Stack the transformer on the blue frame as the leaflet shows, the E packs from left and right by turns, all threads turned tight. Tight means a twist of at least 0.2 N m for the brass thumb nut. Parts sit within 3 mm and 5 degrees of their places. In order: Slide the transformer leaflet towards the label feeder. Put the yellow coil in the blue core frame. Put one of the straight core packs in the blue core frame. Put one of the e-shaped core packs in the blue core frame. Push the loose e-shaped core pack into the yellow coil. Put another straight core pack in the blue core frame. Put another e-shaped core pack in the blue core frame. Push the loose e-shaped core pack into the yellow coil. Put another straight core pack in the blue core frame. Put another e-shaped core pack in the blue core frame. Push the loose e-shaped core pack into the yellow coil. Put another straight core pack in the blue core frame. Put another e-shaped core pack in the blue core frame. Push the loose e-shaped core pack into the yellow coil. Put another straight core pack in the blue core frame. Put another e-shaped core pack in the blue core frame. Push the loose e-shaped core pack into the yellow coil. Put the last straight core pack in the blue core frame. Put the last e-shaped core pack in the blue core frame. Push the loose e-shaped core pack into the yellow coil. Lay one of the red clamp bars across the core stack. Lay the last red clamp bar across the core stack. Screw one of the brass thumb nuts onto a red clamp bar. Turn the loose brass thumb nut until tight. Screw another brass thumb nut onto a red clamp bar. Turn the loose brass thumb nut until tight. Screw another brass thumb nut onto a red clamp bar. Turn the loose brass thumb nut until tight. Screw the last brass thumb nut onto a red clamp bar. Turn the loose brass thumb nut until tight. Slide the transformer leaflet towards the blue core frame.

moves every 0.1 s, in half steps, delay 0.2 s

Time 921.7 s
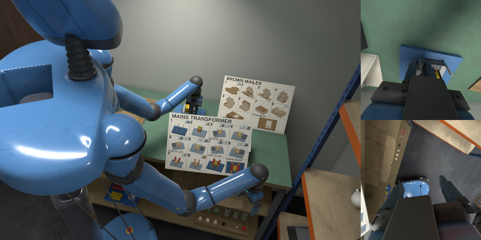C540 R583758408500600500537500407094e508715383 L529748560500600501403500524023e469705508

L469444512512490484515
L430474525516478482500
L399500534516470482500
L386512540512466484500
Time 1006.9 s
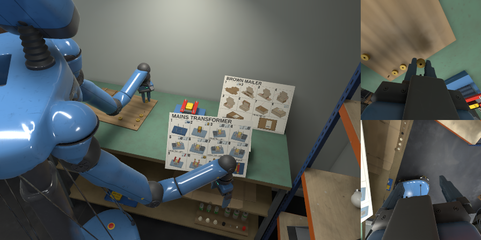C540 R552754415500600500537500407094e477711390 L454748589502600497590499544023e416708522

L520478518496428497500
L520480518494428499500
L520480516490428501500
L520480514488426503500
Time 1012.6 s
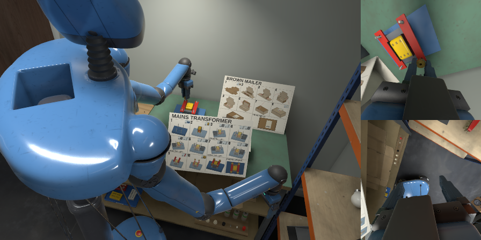C540 R599754403500600500536500407094e524711378 L518739588507600493437510577023e474692524

L500508500
L498506500
hold
hold
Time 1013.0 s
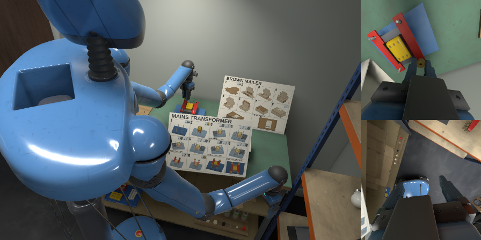C540 R599754402500600500536500407094e524711378 L518741588501600501437500578023e475694521

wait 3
L498498500
hold
hold
L498502500
L496504499498508502500
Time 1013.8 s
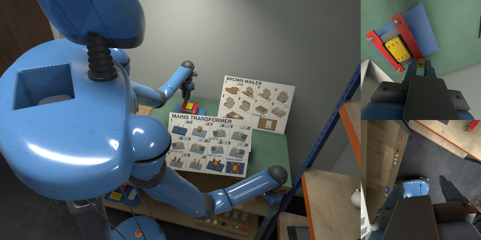C540 R599754403500600500536500407094e524711378 L518741588501600500437500578023e475694521

L496504499500546502500
L496502499500586502500
L496502500500604502500
L496502500500608502500
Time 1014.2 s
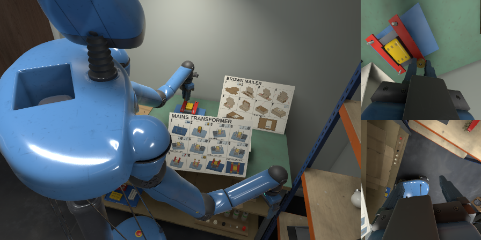C540 R599754402500600500536500407094e524711378 L518742588501600500449500586023e475694521

L496502500500608500500
L496502500500608500500
L496502500500608500500
L496502500500608502500
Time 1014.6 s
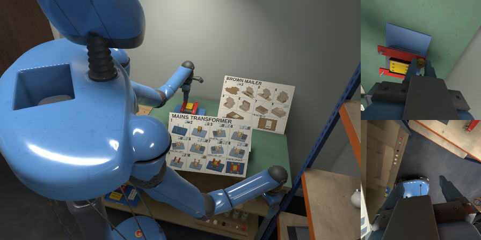C540 R599754402500600500536500407094e524711378 L518742588500600500526500597023e475694521

L496502500500610502500
L496502500500610500500
L496502500500610500500
L496502500500608500500
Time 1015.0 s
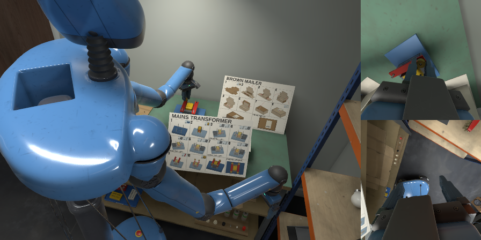C540 R599754402500600500536500407094e524711378 L518742588500600500588500547023e475694521

L496502500500608500500
L496502500500610500500
L496502500500610500500
L496502500500608500500
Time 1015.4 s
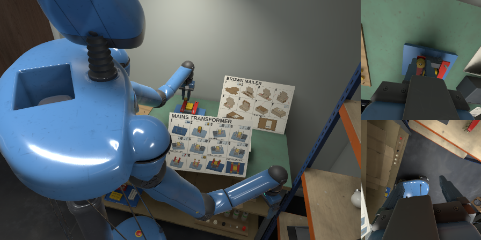C540 R599754402500600500536500407094e524711378 L518742588500600500595500468023e475694521

L496502500500608500500
L496502500500610500500
L496502500500610500500
L496500500500608500500
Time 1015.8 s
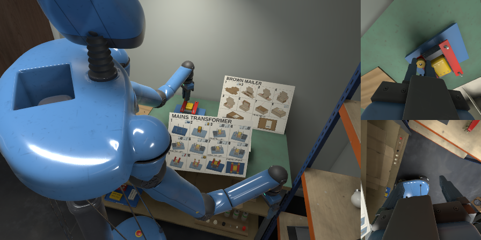C540 R599754402500600500536500407094e524711378 L518742588500600500541500409023e475694521

L496500500500608502500
L496500500500610502500
L496500500500610500500
L496500500500608500500
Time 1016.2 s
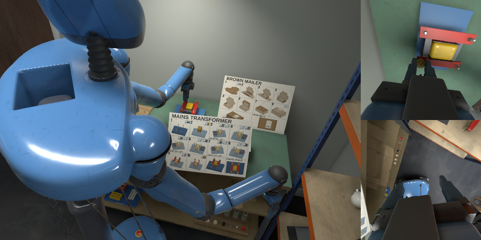C540 R599754403500600500536500407094e524711378 L518742588500600500471500404023e475694521

L496500500500608500500
L496500500500610500510
L496500500500610500500
L496500500500594500500
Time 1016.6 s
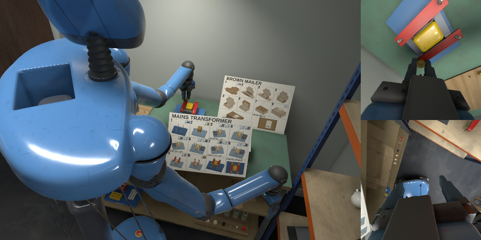C540 R599754403500600500536500407094e524711378 L518742588500600500406500466023e475694521

L496500500500516500500
L498500498502436500500
L500500498502398500500
L500500500500390500500
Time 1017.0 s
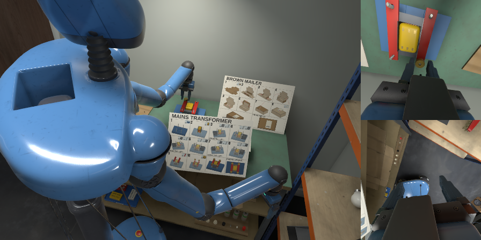C540 R599754403500600500536500407094e524711378 L517742588500600500402500517033e475693521

L500500500500390500500
L500500500500390500500
L500500498500390500500
L500498500500390500500
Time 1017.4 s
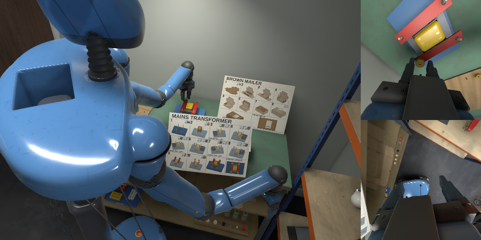C540 R599754403500600500536500407094e524711378 L517742588500600500413500450033e475694521

L500498500500390500500
L500498500500392500500
L500500498500392500500
L500500500500390500500
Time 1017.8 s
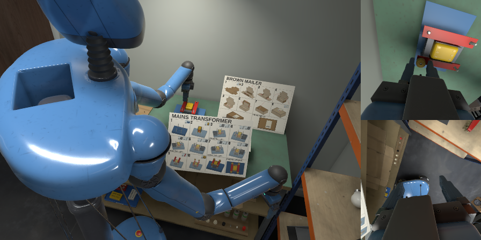C540 R599754403500600500536500407094e524711378 L517742588500600500490500401033e475694521

L498500500500390500500
L498498500500390500500
L500500500500392500500
L500500500500392500500
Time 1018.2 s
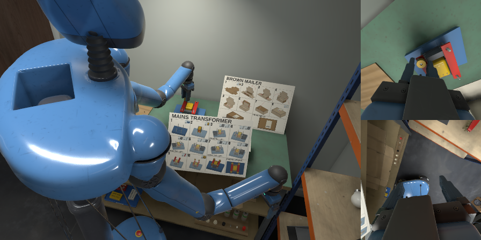C540 R599754403500600500536500407094e524711378 L517742588500600500567500425033e475694521

L500500498500390500500
L500498500500390500500
L500498500500390500500
L500498500500390500500
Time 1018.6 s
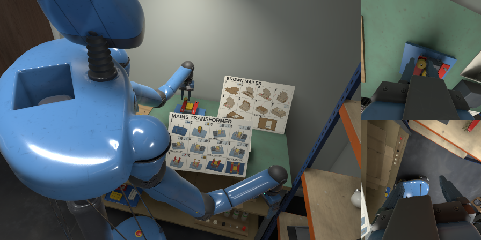C540 R599754403500600500536500407094e524711378 L517742588500600500600500499033e475694521

L500500500500390500500
L500500500502392500500
L498498500502392500500
L500500498500390500500
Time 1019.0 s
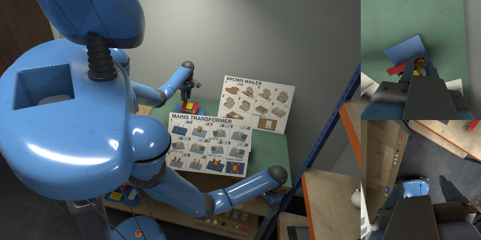C540 R599754403500600500536500407094e524711378 L517742588500600499568501574033e475693521

L500500498500390500500
L500500500500390500467
L500500500500390500500
L500498500500398500500
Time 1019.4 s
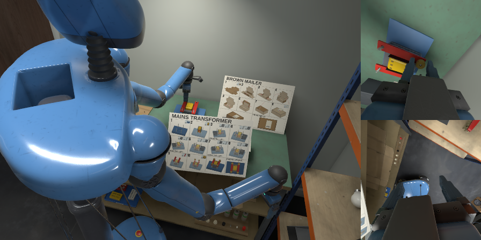C540 R599754403500600500536500407094e524711378 L517742588500600500491500600033e475694521

L500498500500438500500
L498500500500478500500
hold
hold
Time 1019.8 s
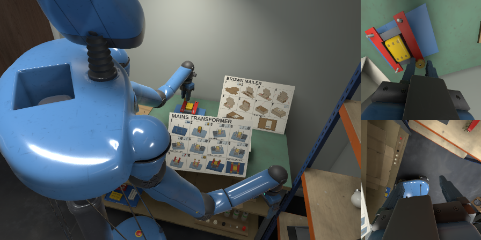C540 R599754403500600500536500407094e524711378 L518742588500600500430500571024e475694521

hold
hold
L498500502500548500500
L498500502500594500500
L498500500500610500500
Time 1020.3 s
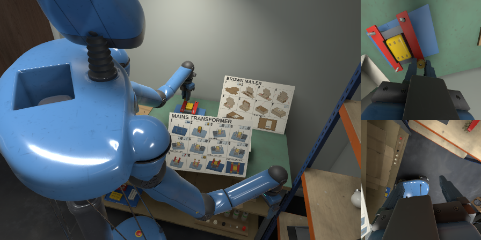C540 R599754402500600500536500407094e524711378 L518742588500600500429500570023e475694521

L498500500500610500500
L498500500500610500500
L498500500500610500500
L498500500500610500500
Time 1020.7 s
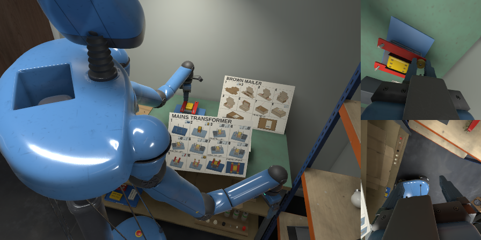C540 R599754403500600500536500407094e524711378 L517742588500600500507500600023e475694521

L498500500500610500500
L498500498500610500500
L498500498500610500500
L496498499500610500500
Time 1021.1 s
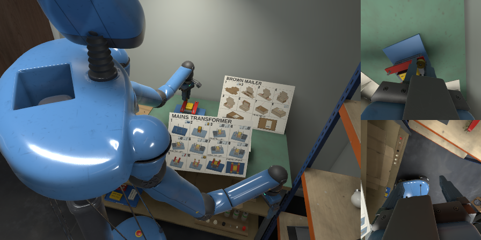C540 R599754403500600500536500407094e524711378 L518742588500600500579500561023e475693521

L496498499500610500500
L496498499500610500500
L496498499500610500500
L496498499500608500500
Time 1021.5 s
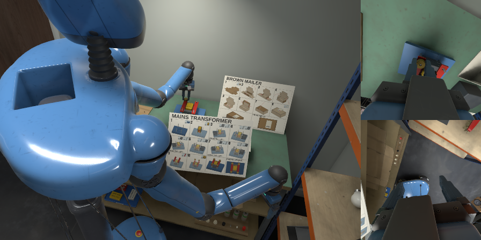C540 R599754403500600500536500407094e524711378 L518742588500600500600500493023e475694521

L496498499500610502500
L496498499500610502500
L496498499500610502500
L496498500500608502500
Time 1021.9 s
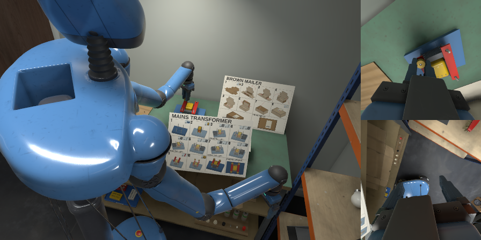C540 R599754403500600500536500407094e524711378 L518742588501600500562500421022e475694521

L494498501500610500500
L494498501500610500500
L494498501500608502500
L496498500500608502500
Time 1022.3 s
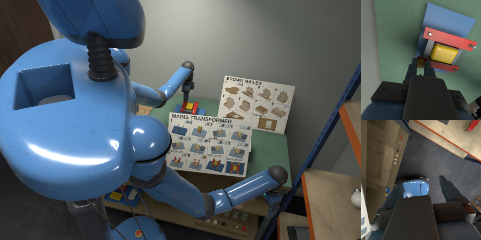C540 R599754402500600500536500407094e524711378 L518742588501600500483500402022e475694521

L496498500500610500500
L496498500500610500500
L496498500502610500511
L496498500502610500500
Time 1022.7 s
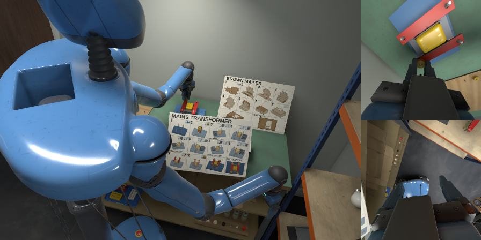C540 R599754403500600500536500407094e524711378 L518742588500600500410500456022e475694521

L496498500500594500500
L496498500500516500500
L498498500500434500500
L500500500500398500500
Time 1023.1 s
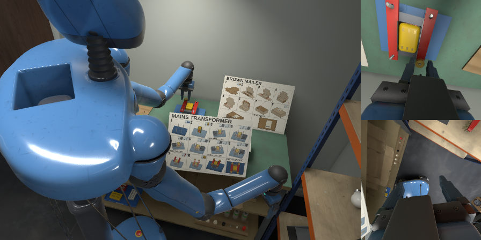C540 R599754403500600500536500407094e524711378 L517742588500600500403500523033e475694521

L502500500500392500500
L500500498500390500500
L500498498500390500500
L500498500500390500500
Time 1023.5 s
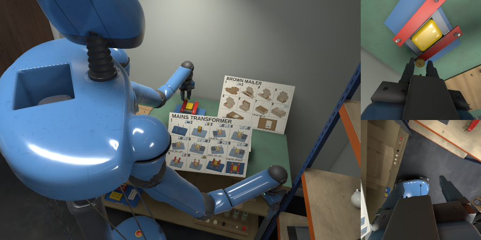C540 R599754403500600500536500407094e524711378 L517742588500600500408500460033e475694521

L500498500500390500500
L500500500500392500500
L500500500500392500500
L500500500498390500500
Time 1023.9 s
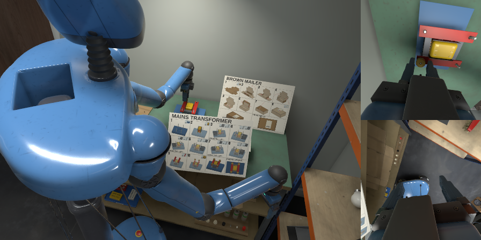C540 R599754403500600500536500407094e524711378 L517742588500600500469500405033e475694521

L500498500498390500500
L498498500500390500500
L498500498500390500500
L500500498500390500500
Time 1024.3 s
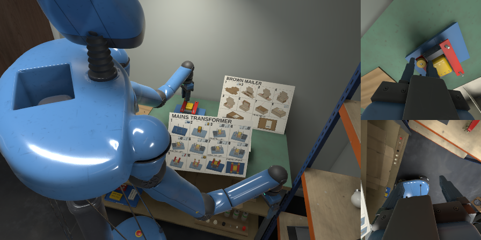C540 R599754403500600500536500407094e524711378 L517742588500600500558500419033e475694521

L500500500500390500500
L500498500500390500500
L500498500500392500500
L500500500500392500500
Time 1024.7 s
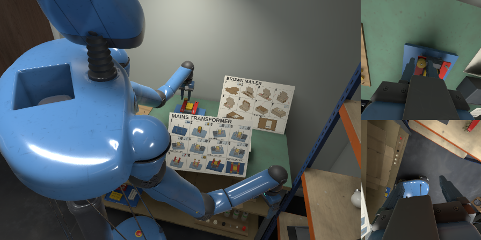C540 R599754403500600500536500407094e524711378 L517742588500600500599500489033e475694521

L500500500500390500500
L500500500500390500500
L500498500500390500500
L500498498500390500500
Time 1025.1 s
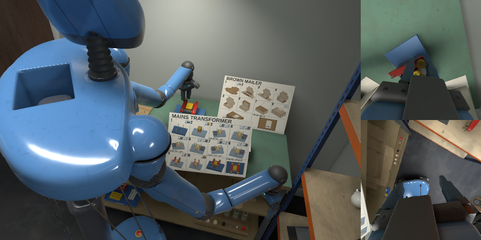C540 R599754403500600500536500407094e524711378 L517742588500600500582500558033e475694521

L500500498500392500500
L498500500500392500500
L498500500500390500467
L500500500500390500500
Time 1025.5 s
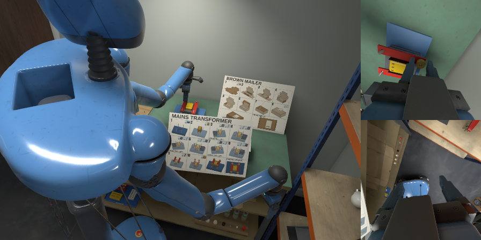C540 R599754403500600500536500407094e524711378 L517742588500600500502500600033e475694521

L500500500500398500500
L500498500500436500500
hold
hold
